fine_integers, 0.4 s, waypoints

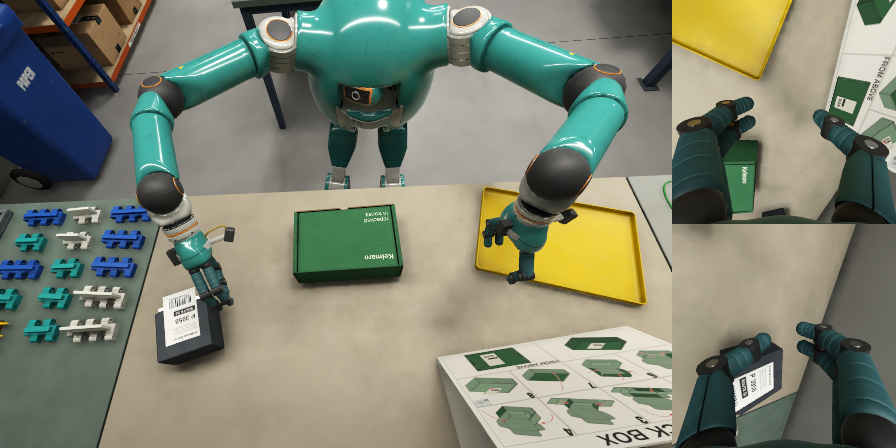R 717 -285 153, 56 30 -77, 68 36 64, 28, tips 0 -23 145, 12 21 146, -12 22 146. L 625 270 169, 13 3 -99, 97 20 14, 65, tips 0 42 145, 12 -41 147, -12 -40 147. Base. Camera 868 11 785, -45 -10 -89, -6 99 -9
71703,-28459,15326,13705,22871,8264,2782,0,-2316,14519,1152,2142,14639,-1152,2209,14648,62454,27000,16918,19257,23703,1707,6534,0,4172,14543,1151,-4098,14678,-1152,-4046,14670,0,0,0

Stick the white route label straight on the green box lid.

71564,-28711,15362,13704,22858,8309,2842,0,-2343,14490,1151,2114,14620,-1152,2242,14657,62314,26744,17087,19261,23703,1761,6579,0,4202,14545,1152,-4134,14679,-1152,-4054,14672,-3150,-5138,-615
